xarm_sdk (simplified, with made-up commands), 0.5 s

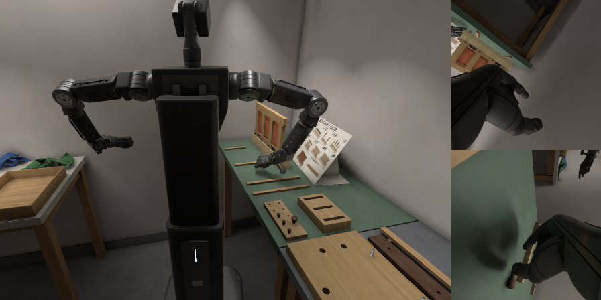R 315 -320 20, 72 1 -69, -1 100 0, 13, tips 12 23 104, 13 60 104, 5 37 62, -8 34 56, -18 33 50. L 388 444 157, 100 -2 -1, 2 91 42, 22, tips 12 -16 105, 12 -63 105, 6 -36 62, -8 -33 56, -18 -33 50. Base. Camera -882 -132 640, 92 1 -39, 1 -100 0
right.set_servo_cartesian([315.2, -320.0, 19.9, -179.8, 46.4, -179.3])
right.set_gripper_position(138)
right.move_thumb(12.2, 22.9, 104.2)
right.move_index(12.5, 60.2, 103.7)
right.move_middle(4.8, 37.1, 62.2)
right.move_ring(-8.4, 33.7, 55.5)
right.move_little(-18.0, 32.6, 50.0)
left.set_servo_cartesian([387.8, 443.9, 157.0, 91.0, 65.3, 89.6])
left.set_gripper_position(228)
left.move_thumb(12.1, -15.7, 104.8)
left.move_index(12.3, -63.3, 105.2)
left.move_middle(5.6, -36.4, 62.2)
left.move_ring(-7.9, -33.5, 55.7)
left.move_little(-17.8, -32.8, 50.3)
base.move(0.0, 0.0, 0.0)

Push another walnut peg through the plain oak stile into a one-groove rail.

right.set_servo_cartesian([306.1, -322.5, 45.1, -185.5, 41.3, -194.8])
right.set_gripper_position(154)
right.move_thumb(12.2, 20.1, 104.1)
right.move_index(12.7, 57.6, 105.7)
right.move_middle(4.7, 37.0, 62.2)
right.move_ring(-8.8, 33.3, 55.4)
right.move_little(-17.7, 32.3, 49.6)
left.set_servo_cartesian([387.2, 444.1, 157.3, 91.0, 65.4, 89.6])
left.set_gripper_position(230)
left.move_index(12.2, -63.5, 105.2)
left.move_middle(5.6, -36.6, 61.7)
left.move_ring(-7.9, -33.5, 55.3)
left.move_little(-17.7, -32.9, 50.3)
base.move(0.1, -0.1, 0.0)
